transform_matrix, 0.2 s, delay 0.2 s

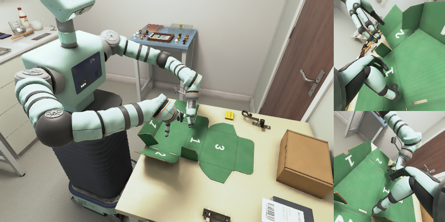R 531 -66 123, 3 4 -100, 21 98 5, 81, tips 13 -11 103, 18 89 104, 3 90 105. L 572 55 49, 6 -3 -100, -30 95 -5, 27, tips 13 -11 93, 13 -66 92, 5 -36 62. Base. Camera 700 -616 677, -26 73 -63, 94 35 1
right matrix: -0.978 0.209 0.030 0.531 0.210 0.977 0.042 -0.066 -0.020 0.047 -0.999 0.123; gripper: 0.081; thumb: 0.013 -0.011 0.103; index: 0.018 0.089 0.104; middle: 0.003 0.090 0.105
left matrix: -0.952 -0.300 0.055 0.572 -0.301 0.953 -0.031 0.055 -0.043 -0.046 -0.998 0.049; gripper: 0.027; thumb: 0.013 -0.011 0.093; index: 0.013 -0.066 0.092; middle: 0.005 -0.036 0.062
base: 0.000 0.000 0.000

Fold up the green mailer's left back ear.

right matrix: -0.983 0.185 0.003 0.535 0.185 0.983 0.005 -0.027 -0.002 0.005 -1.000 0.050; thumb: 0.013 -0.010 0.103; middle: 0.003 0.090 0.106
left matrix: -0.918 -0.384 0.095 0.602 -0.390 0.919 -0.054 0.116 -0.066 -0.086 -0.994 0.045; gripper: 0.029; thumb: 0.013 -0.011 0.091; index: 0.013 -0.068 0.091; middle: 0.005 -0.036 0.063
